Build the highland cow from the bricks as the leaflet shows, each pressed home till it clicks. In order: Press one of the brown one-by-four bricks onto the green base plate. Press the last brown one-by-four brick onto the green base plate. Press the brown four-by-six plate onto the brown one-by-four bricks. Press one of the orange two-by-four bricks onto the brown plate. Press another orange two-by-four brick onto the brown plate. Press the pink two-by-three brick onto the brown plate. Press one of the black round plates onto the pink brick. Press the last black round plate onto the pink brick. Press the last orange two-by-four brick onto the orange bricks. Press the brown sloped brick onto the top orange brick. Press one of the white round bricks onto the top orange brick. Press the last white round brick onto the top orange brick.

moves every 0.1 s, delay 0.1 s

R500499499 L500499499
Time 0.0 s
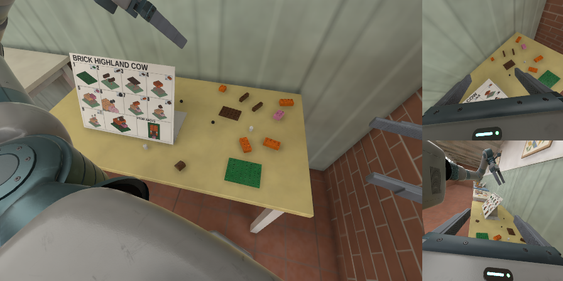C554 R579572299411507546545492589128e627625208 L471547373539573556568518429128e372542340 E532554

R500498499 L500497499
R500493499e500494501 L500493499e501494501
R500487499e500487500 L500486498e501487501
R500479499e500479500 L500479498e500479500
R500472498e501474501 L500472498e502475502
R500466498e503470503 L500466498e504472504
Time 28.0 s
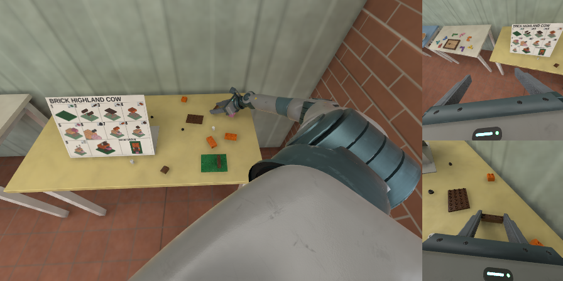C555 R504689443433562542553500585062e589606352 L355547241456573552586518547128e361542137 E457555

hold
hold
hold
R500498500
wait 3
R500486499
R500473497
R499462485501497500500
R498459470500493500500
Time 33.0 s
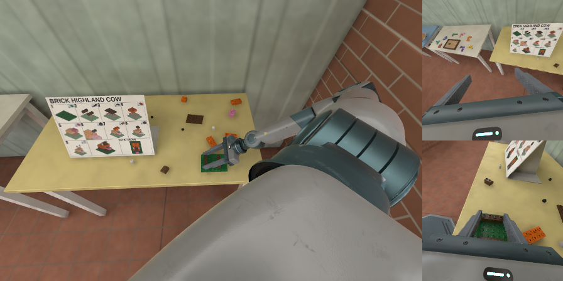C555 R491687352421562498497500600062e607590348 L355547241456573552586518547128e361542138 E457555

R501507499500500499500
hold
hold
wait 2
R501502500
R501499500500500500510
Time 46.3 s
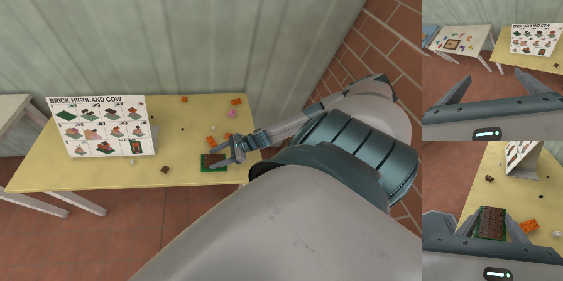C555 R499685352423564498497500600073e611583348 L355547241456573552586518547128e361542138 E457555

R503475501500500500493
R510465511500502500500
R519465522500504499494
R525471531500506499500
R527479535500506499500
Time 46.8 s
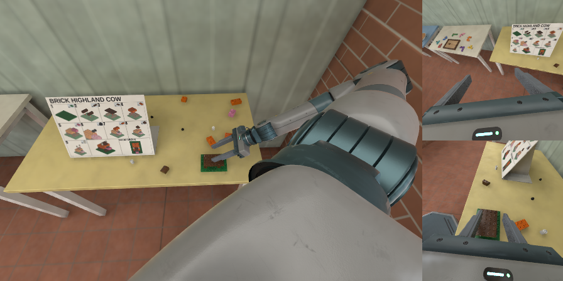C555 R502675357424565500500500600060e614574349 L355547241456573552586518547128e361542138 E457555

R527486536500506499493
R530491540500506499500
R534494545500507499495e503477502
R537499550500507499500
R536503552500508499500
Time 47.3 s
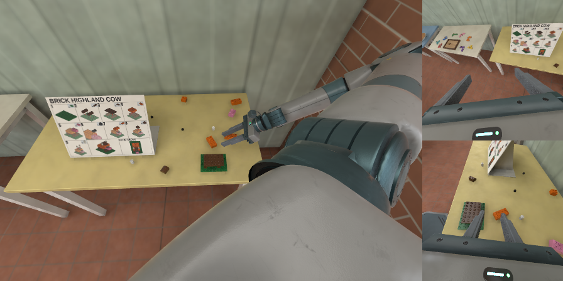C555 R516670375425566507510500600048e617561349 L355547241456573552586518547128e361542138 E457555

R529510546501507499500
R521516537501506499500
R512519525501505499500
R504518514
R499514506
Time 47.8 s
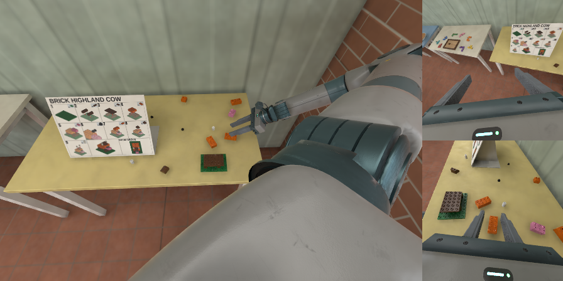C555 R524675389427567513517500598048e617563348 L355547241456573552586518547128e361542138 E457555

R497509502
R498505500500500500500
hold
R500500499
hold
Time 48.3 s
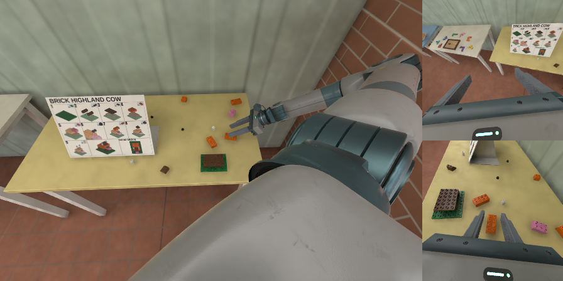C555 R524679391427567513518500598048e617569348 L355547241456573552586518547128e361542138 E457555

hold
R501508500
R501516501
R500523501
R500523501500500500494
R500520499
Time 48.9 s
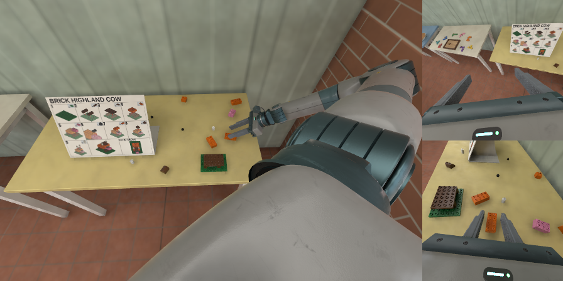C555 R524683391427567513518500598048e616573347 L355547241456573552586518547128e361542138 E457555

R500516499
R501510499
R501505499
R501501499
R500500499500500500494
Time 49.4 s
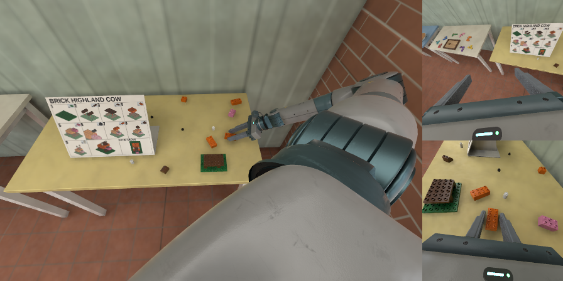C555 R524689391427567513518500598042e615580346 L355547241456573552586518547128e361542138 E457555

R500499499
hold
hold
R501499499500500500464
hold
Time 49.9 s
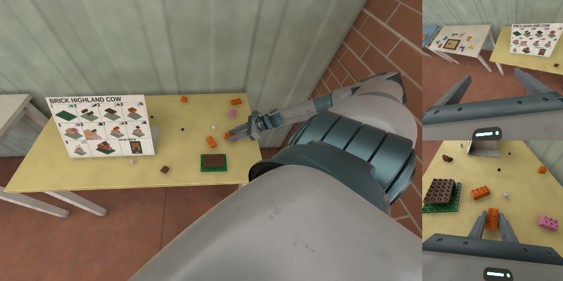C555 R524690391427567513518500598031e615580346 L355547241456573552586518547128e361542138 E457555

hold
hold
R500485499
R499472497
R494458487500498500500
R488455473500496500500
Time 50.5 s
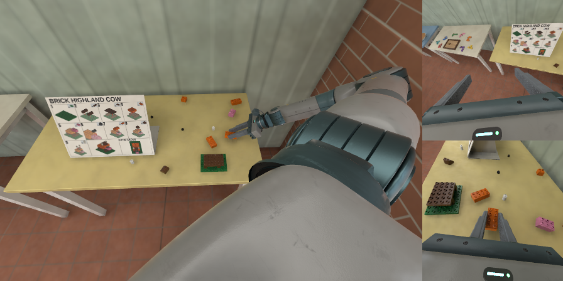C555 R524685391427567513518500598030e615577346 L355547241456573552586519547128e361542138 E457555

R480460457500493500500
R474469444500492500500
R470479437500491501500
R470487435500492501500
R472494441500493501500
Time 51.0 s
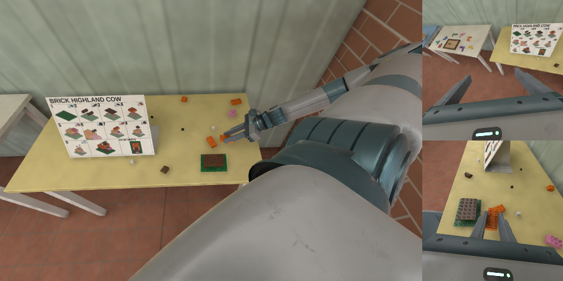C555 R514671372426567507509499600030e617563349 L355547241456573552586518547128e361542138 E457555

R475500448500493501500
R477505455499494501500
R477512461499494500500
R478517466500495500500
R482520477500496500500
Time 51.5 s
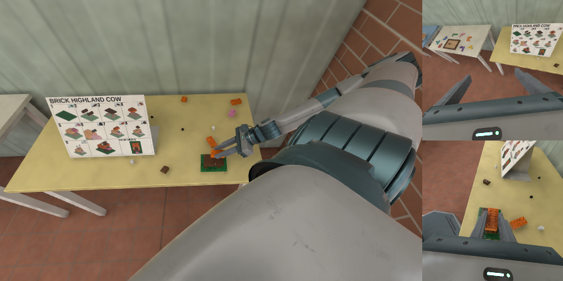C555 R504673353426567500500500600030e616569349 L355547241456573552586518547128e361542138 E457555

R488519486
R495513495
hold
hold
hold
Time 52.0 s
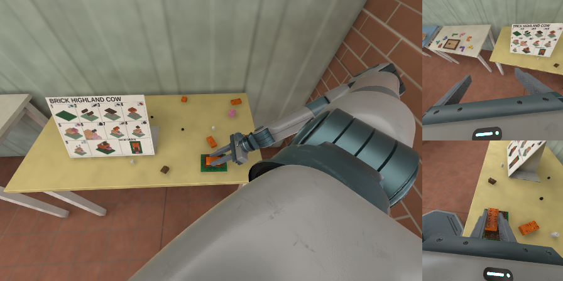C555 R499679348426567498498500600030e612577350 L355547241456573552586518547128e361542138 E457555

hold
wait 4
R497499499
R493499499
R491500499
R493501499
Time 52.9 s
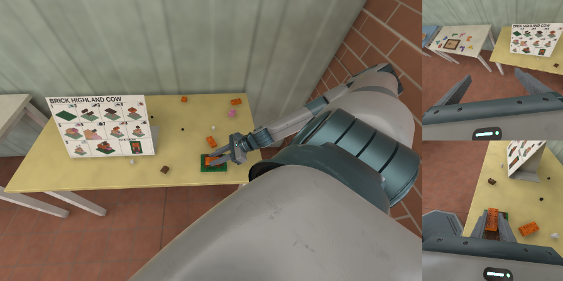C555 R498679348426567498498500600030e611578351 L355547241456573552586518547128e361542138 E457555

R496502499
R498502499
R500503499
R501504499
R501505499500500499500
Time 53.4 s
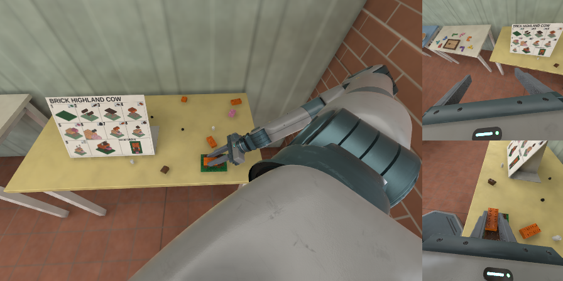C555 R496680348426567498498500600030e610579351 L355547241456573552586518547128e361542138 E457555

R501507499
R501510499
R501513499500500499500
R501513499
hold
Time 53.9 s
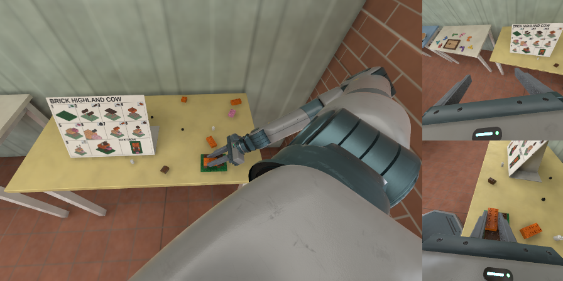C555 R496682349425567498497500600030e609580352 L355547241456573552586518547128e361542138 E457555

hold
R501505499500500499500
R501500499500500500511
hold
R500499499
hold
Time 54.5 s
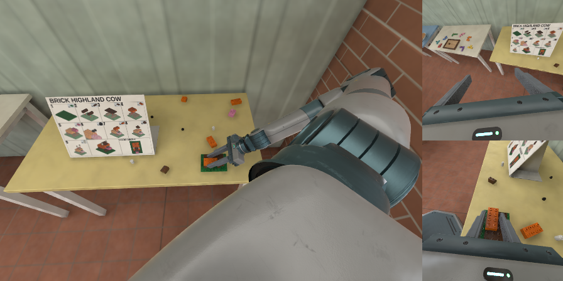C555 R496682348425567498497500600041e610581350 L355547241456573552586518547128e361542138 E457555

hold
hold
hold
R501499500
hold
hold
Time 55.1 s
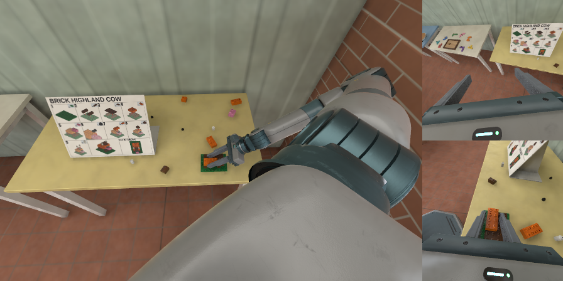C555 R496682348425567498497500600041e610580351 L355547241456573552586518547128e361542138 E457555

hold
R501487499
R502475501500501500504
R506467513500505500500
R511467527500510501504
R517472543500516501500
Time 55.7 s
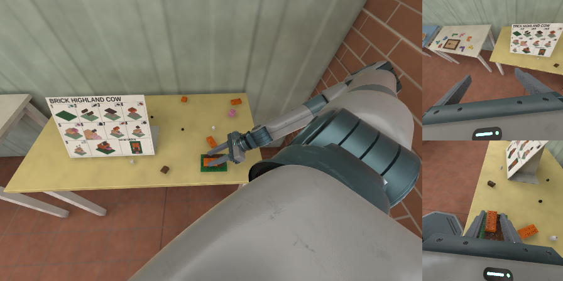C555 R497676349425567499499500600045e611575351 L355547241456573552586518547128e361542138 E457555

R522478554500519501505
R524483560501521501500e511480494
R525487564501522501505
R525490565501522502500
R525492565501523502505
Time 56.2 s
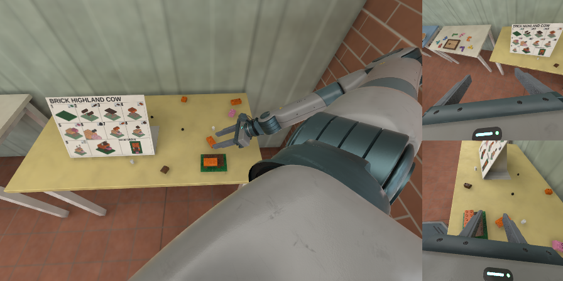C555 R505667370427566518524500597059e616565349 L355547241456573552586518547128e361542138 E457555

R526494565501523502500
R527495565501523501505
R527496566501523501500
R527497566501523501504
R527499565501523501500
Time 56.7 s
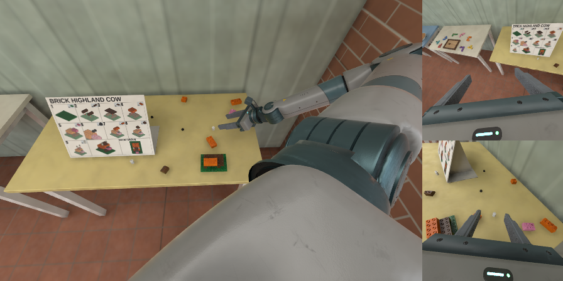C555 R515665397435564541553500585069e617563349 L355547241456573552586518547128e361542138 E457555

R527501565501523501505
R526503564501522500500
R526504564501522500500
R525506564501522500500
R525507564502523500500
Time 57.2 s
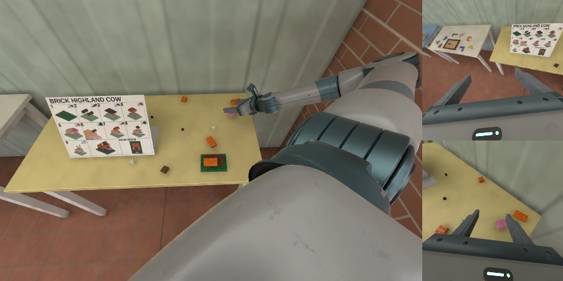C555 R526666425451563560577500564078e615569349 L355547241456573552586518547128e361542138 E457555

R523511563501523500500
R521514560501522500500
R516519553501520500500
R512523544501518500500
R506522530501513500500e474541500
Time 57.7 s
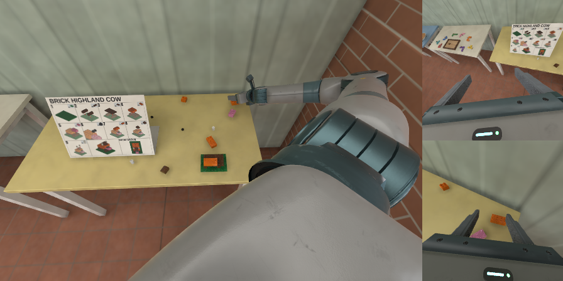C555 R536671451471562573593500537078e607583352 L355547241456573552586518547128e361542138 E457555

R503518518e481530499
R501512508
R501507503
R500503501
hold
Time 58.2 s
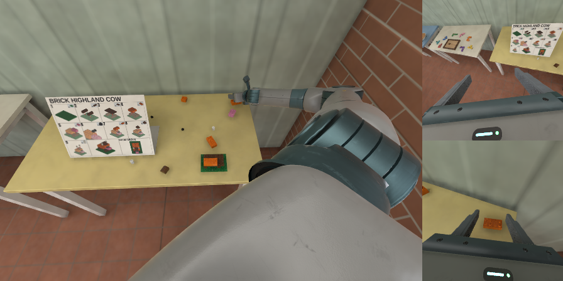C555 R537678459479562576596500526078e600594352 L355547241456573552586518547128e361542137 E457555

hold
hold
R503507502
R505515505
R505522505500499500500
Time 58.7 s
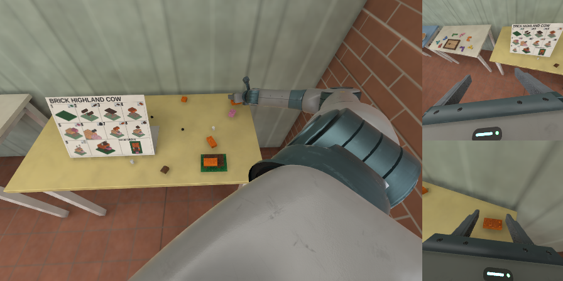C555 R538679460480562576597500526078e599595352 L355547241456573552586518547128e361542138 E457555

R502524503500499500496
R501521500
R501517499
hold
R501504499
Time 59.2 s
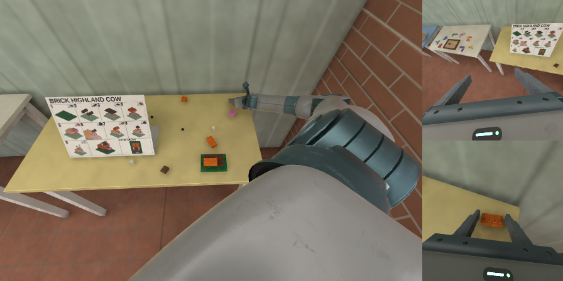C555 R539688461479562576596500527074e595601351 L355547241456573552586518547128e361542137 E457555

hold
R500499499501500500494
hold
R500499499
hold
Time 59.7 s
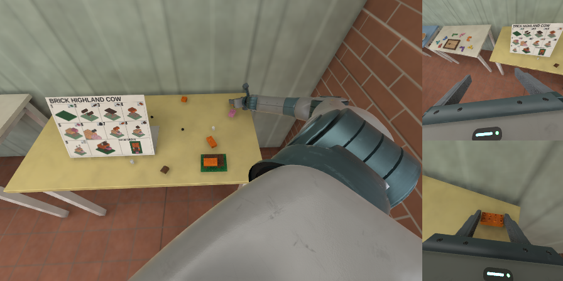C555 R538689461479561576596500527068e594603350 L355547241456573552586518547128e361542138 E457555

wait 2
R501499499500500500460
R501499499500500500460
R501499499500500500460
R500499499500500500490
R500499499500500500490
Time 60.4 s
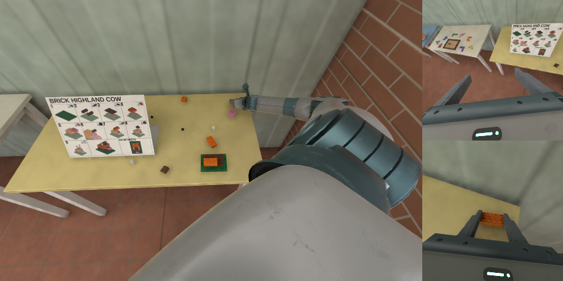C555 R538689461479561576596500527062e594603350 L355547241456573552586518547128e361542138 E457555

R500499499500500500490
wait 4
R501486499
R500473498
R497461488500501500500
R491459474500502500500
R485462459500503500500
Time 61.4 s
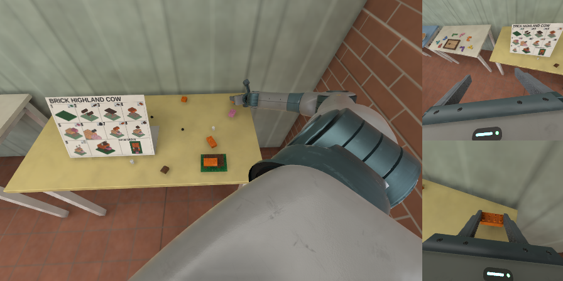C555 R538681459479561576596500526062e598598351 L355547241456573552586518547128e361542137 E457555

R481467449500504500500
R479473442500504501500
R478478439500504501500
R477483438500504501500e509502490
R477486438500504500500e505510489
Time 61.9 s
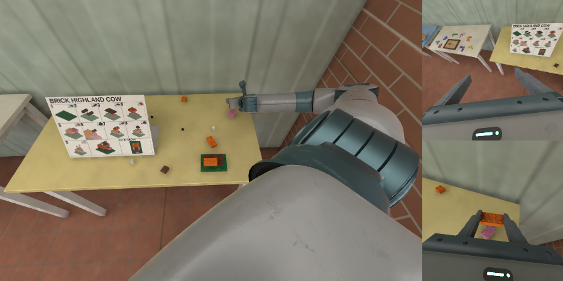C555 R530669438483561577598500521062e607590349 L355547241456573552586518547128e361542138 E457555

R477489437500504500500
R477491436500504500500
R476492436500504500500
R476494436500505500500
R476495436500505500500
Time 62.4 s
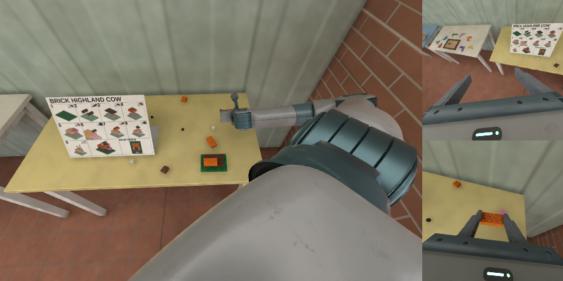C555 R520666412488562578599500516062e608595344 L355547241456573552586518547128e361542138 E457555

R476496436500505500500
R476498436501504500500
R477500436500504500500
R477502436500504500500
R477503437500505501500
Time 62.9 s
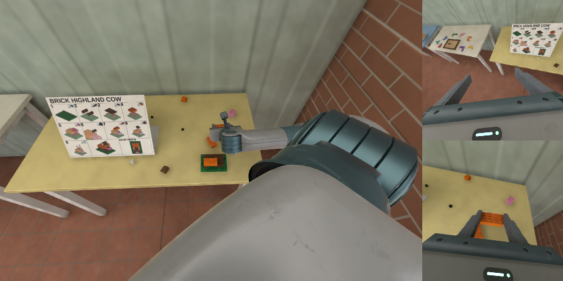C555 R510665386493562578600500510062e601613336 L355547241456573552586518547128e361542138 E457555

R476505438500504500500
R477508441501504500500
R479513449500504500500
R483518461
R489520478500502500500
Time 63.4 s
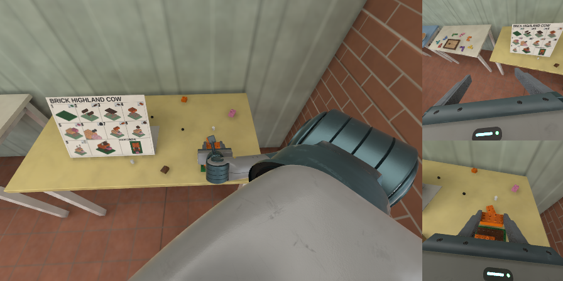C555 R501668362497561579600500504062e588632323 L355547241456573552586518547128e361542138 E457555

R495519492
R499513499
R501507501
hold
hold
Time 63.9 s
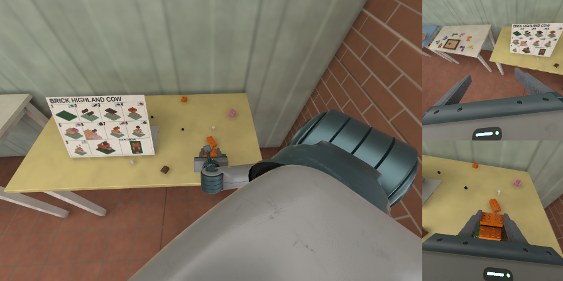C555 R499674359498561579600500503062e584637318 L355547241456573552586518547128e361542138 E457555

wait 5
R501501500
R501502501
R501508501
R501512500
R501514499
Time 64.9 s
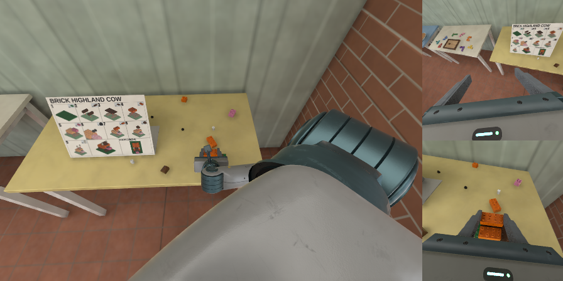C555 R499675359498561579600500503062e584637318 L355547241456573552586518547128e361542138 E457555

R501512498
R501508498
R501505499
R501503499
R501503500
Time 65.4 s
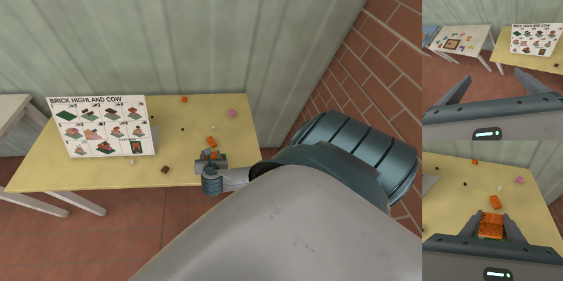C555 R499680359498561579600500503062e584637317 L355547241456573552586518547128e361542138 E457555

R501505500
R501507500
R501510500499500500500
R501513500
R501513500
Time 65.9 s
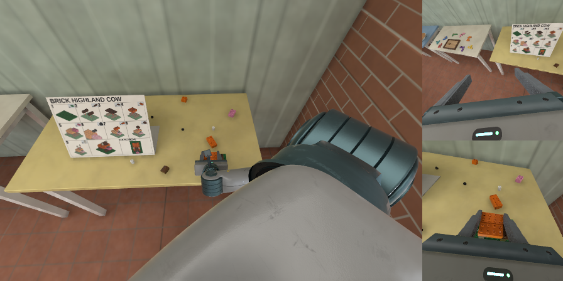C555 R499681359498561580600500503062e584638317 L355547241456573552586518547128e361542138 E457555

hold
hold
R501505499499500500500
R501500499500500500511
R501499499
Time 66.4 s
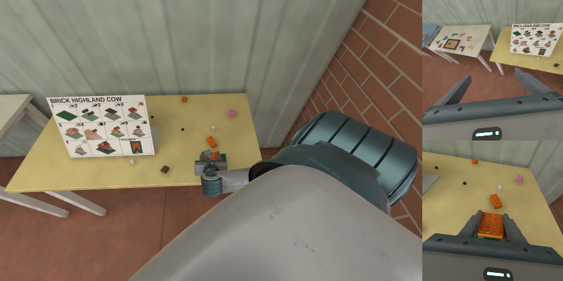C555 R498682359498560580600500503062e584638317 L355547241456573552586518547128e361542139 E457555

hold
hold
hold
hold
hold
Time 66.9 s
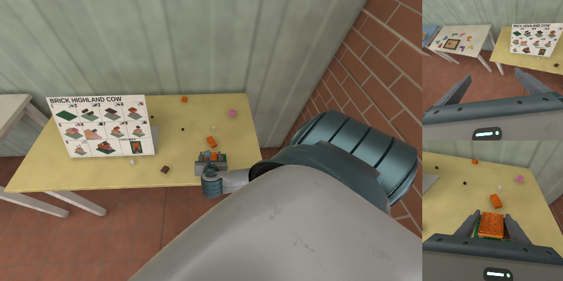C555 R499681358498560580600500503073e584638316 L355547241456573552586518547128e361542138 E457555

hold
hold
R501486500
R502473503500501500496
R507464516500503500500
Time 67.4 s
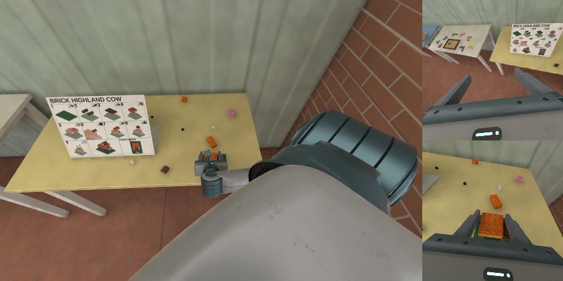C555 R499680358498561580600500503072e584638316 L355547241456573552586518547128e361542138 E457555

R514464532500506500496
R521469548499509500500
R525475558499511500495
R528483563499512500500
R529488565499512500496
